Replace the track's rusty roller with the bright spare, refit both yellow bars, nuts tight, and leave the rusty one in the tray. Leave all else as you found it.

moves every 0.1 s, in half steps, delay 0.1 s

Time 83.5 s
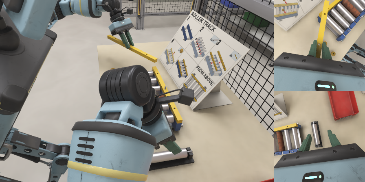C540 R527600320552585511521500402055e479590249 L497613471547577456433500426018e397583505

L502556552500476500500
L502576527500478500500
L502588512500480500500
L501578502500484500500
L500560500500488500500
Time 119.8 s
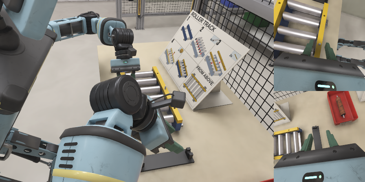C540 R528600320563577514521500402046e475584243 L498623394515576437403500477040e446593489

L501464554518486509500
L500478578522484510500e473466521
L500492597523482512500e464470524
L499502608525480513503e458476526
L498504610525480513500
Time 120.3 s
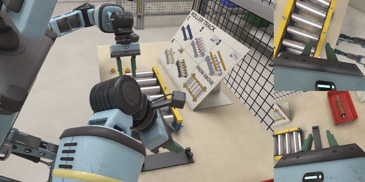C540 R528600320563577514521500402046e475584243 L497615410515586451406496465043e441585493

L498504610525480513500
L498502610525480513500
L497504608525480513504
L497512602527480512500
L497524589527480512500
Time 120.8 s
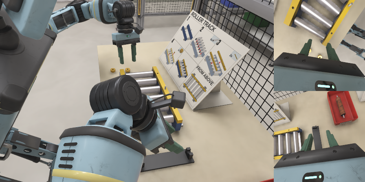C540 R528600320563577514521500402046e475584243 L496616440511596474415495447050e431582498

L497546564525482513500
L498564540525482513500
L498566520520484510500e517508493
L498556507514488506500
L499532503509494503500
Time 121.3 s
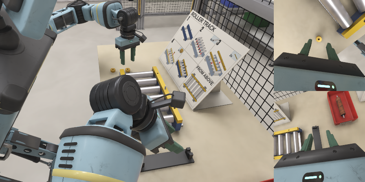C540 R528600320563577514521500402046e475584243 L495629455501600496426498432050e431584498

hold
L500502500500500500500
hold
L500502500500500500496
L500510500
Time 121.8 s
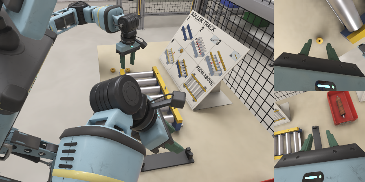C540 R528600320563577514521500402046e475584243 L495633455500600500428500430050e432585498

L499522498500500500494
L498530501
L498530501
L500524500
L502516499
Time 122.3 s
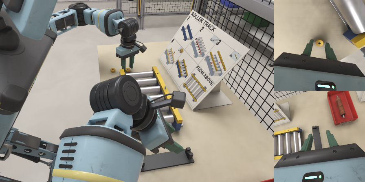C540 R528600320563577514521500402046e475584243 L494638455500600500428500430040e432587498

L500508500
hold
hold
L500500500500500500475
hold
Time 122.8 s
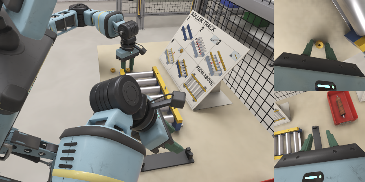C540 R528600320563577514521500402046e475584243 L494641455500600500428500430040e431587498

hold
hold
hold
hold
L500482500500496500500
L500462500500490500500
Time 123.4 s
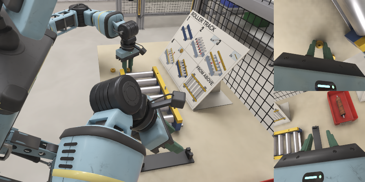C540 R528600320563577514521500402046e475584243 L494640455500600500428500430025e431587498

L502436499500482500500
L502420499500476500500
L506414494500472500500e515470493
L512420484503468501500e525468488
L525440467503466501500e541472478
